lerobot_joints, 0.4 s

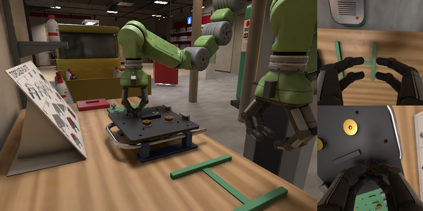R joints -11 27 14 71 121 146 153, 583 -100 88, 0 0 -100, 94 -35 0, 0, tips 19 -3 146, 18 3 145, -18 4 147, -18 -2 146. L joints 18 -23 66 73 68 -157 -39, 433 311 113, 0 0 -100, -1 100 0, 24, tips 18 20 131, 18 -20 131, -18 -20 131, -18 20 130. Torso joints 790. Base. Camera 818 536 302, -44 -85 -28, -89 46 0
{"right_j1.pos": -11.1, "right_j2.pos": 27.0, "right_j3.pos": 13.9, "right_j4.pos": 70.8, "right_j5.pos": 121.4, "right_j6.pos": 145.9, "right_j7.pos": 153.0, "right_grip.pos": 0, "right_thumb_x.pos": 19.5, "right_thumb_y.pos": -3.0, "right_thumb_z.pos": 145.5, "right_index_x.pos": 18.4, "right_index_y.pos": 3.4, "right_index_z.pos": 144.9, "right_middle_x.pos": -18.4, "right_middle_y.pos": 3.9, "right_middle_z.pos": 146.5, "right_ring_x.pos": -18.4, "right_ring_y.pos": -2.1, "right_ring_z.pos": 145.9, "left_j1.pos": 17.8, "left_j2.pos": -22.5, "left_j3.pos": 66.1, "left_j4.pos": 72.7, "left_j5.pos": 67.9, "left_j6.pos": -157.1, "left_j7.pos": -39.3, "left_grip.pos": 19, "left_thumb_x.pos": 18.4, "left_thumb_y.pos": 20.0, "left_thumb_z.pos": 130.6, "left_index_x.pos": 18.4, "left_index_y.pos": -20.2, "left_index_z.pos": 130.7, "left_middle_x.pos": -18.4, "left_middle_y.pos": -20.0, "left_middle_z.pos": 130.6, "left_ring_x.pos": -18.4, "left_ring_y.pos": 20.4, "left_ring_z.pos": 130.3, "t1.pos": 790.0, "forward.pos": 0.0, "left.pos": 0.0, "turn_left.pos": 0.0}

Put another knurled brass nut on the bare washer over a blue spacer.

{"right_j1.pos": -11.0, "right_j2.pos": 26.6, "right_j3.pos": 14.5, "right_j4.pos": 70.7, "right_j5.pos": 121.7, "right_j6.pos": 145.8, "right_j7.pos": 149.1, "right_grip.pos": 8, "right_thumb_x.pos": 18.3, "right_thumb_y.pos": -14.5, "right_thumb_z.pos": 146.7, "right_index_x.pos": 18.4, "right_index_y.pos": 14.4, "right_index_z.pos": 146.8, "right_middle_x.pos": -18.4, "right_middle_y.pos": 13.7, "right_middle_z.pos": 146.4, "right_ring_x.pos": -18.4, "right_ring_y.pos": -13.8, "right_ring_z.pos": 146.5, "left_j1.pos": 17.8, "left_j2.pos": -22.6, "left_j3.pos": 66.2, "left_j4.pos": 72.7, "left_j5.pos": 67.9, "left_j6.pos": -157.1, "left_j7.pos": -39.3, "left_grip.pos": 19, "left_thumb_x.pos": 18.4, "left_thumb_y.pos": 20.8, "left_thumb_z.pos": 130.1, "left_index_x.pos": 18.4, "left_index_y.pos": -20.4, "left_index_z.pos": 130.9, "left_middle_x.pos": -18.4, "left_middle_y.pos": -20.7, "left_middle_z.pos": 130.5, "left_ring_x.pos": -18.4, "left_ring_y.pos": 21.0, "left_ring_z.pos": 130.4, "t1.pos": 790.0, "forward.pos": -0.1, "left.pos": -0.1, "turn_left.pos": 0.0}
